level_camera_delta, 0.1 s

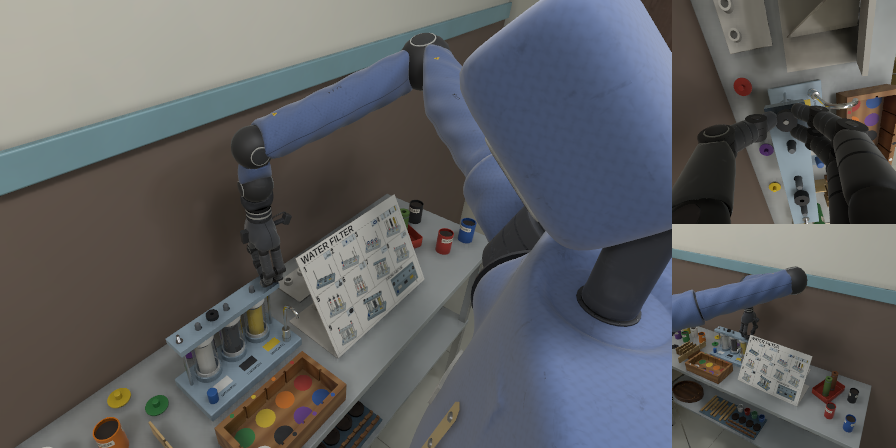R -170 760 837, 0 100 0, 58 0 -81, 17, tips 0 -20 176, 15 19 178, -15 20 177. Base. Camera 1822, 1 58 81, 100 -2 0

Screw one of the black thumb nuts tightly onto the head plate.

R500500500500547500485t500513494i500490496m500490497 B500500500
